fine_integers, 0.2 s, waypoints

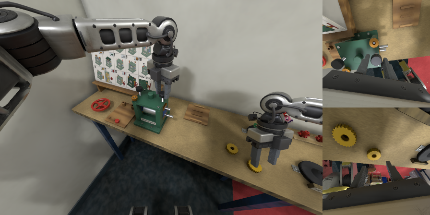R 255 -357 898, -50 -5 -87, 11 -99 0, 55. L 476 -10 1029, 0 0 -100, -71 -70 0, 37. Base. Camera 122 -1 1292, 72 -1 -70, -1 -100 0
25545,-35746,89767,30031,1589,-8078,5549,47569,-1037,102882,-28992,12100,7,3727,0,0,0

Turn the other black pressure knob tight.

25547,-35727,89749,30032,1590,-8076,5549,47570,-1037,102982,-31137,4185,7,3727,6,-2,0
